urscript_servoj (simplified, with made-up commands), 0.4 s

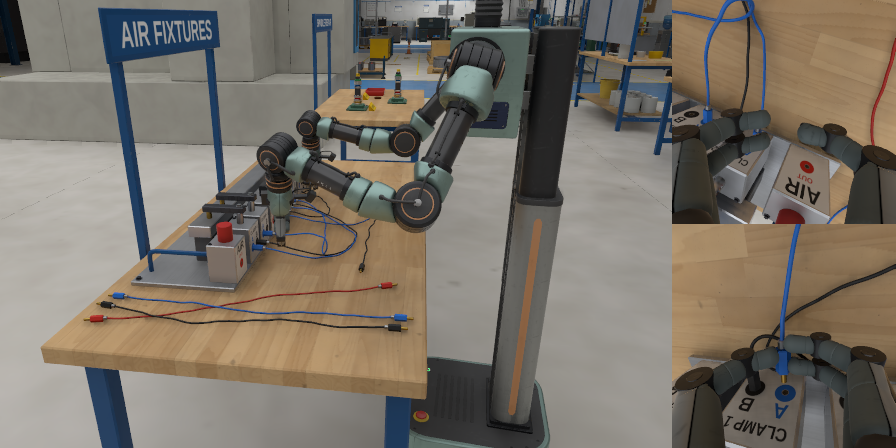R joints 32 -5 71 -18 -102 -97, 585 -256 37, 2 -24 -97, -9 97 -24, 5, tips 0 -13 130, 12 8 131, -12 10 131. L joints 14 31 100 48 -104 -61, 494 326 91, 10 -28 -96, -30 91 -29, 23, tips 0 21 130, 12 -20 131, -12 -20 130. Torso joints 741. Base. Camera 76 1429 584, 23 -90 -37, -97 -25 -1
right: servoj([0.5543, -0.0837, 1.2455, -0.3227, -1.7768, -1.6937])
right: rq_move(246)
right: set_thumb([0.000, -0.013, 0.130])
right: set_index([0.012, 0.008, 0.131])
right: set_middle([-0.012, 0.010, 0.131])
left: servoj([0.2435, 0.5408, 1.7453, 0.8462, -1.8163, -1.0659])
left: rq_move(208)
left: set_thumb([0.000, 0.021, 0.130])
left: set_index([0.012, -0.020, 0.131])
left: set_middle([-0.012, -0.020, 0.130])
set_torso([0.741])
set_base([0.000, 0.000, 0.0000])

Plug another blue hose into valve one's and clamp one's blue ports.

right: servoj([0.5562, -0.0824, 1.2381, -0.3196, -1.7692, -1.6921])
right: rq_move(255)
right: set_thumb([0.000, 0.011, 0.109])
right: set_index([0.012, -0.008, 0.120])
right: set_middle([-0.012, -0.013, 0.112])
left: servoj([0.2441, 0.5405, 1.7444, 0.8461, -1.8165, -1.0663])
left: rq_move(207)
set_base([0.000, 0.000, 0.0003])
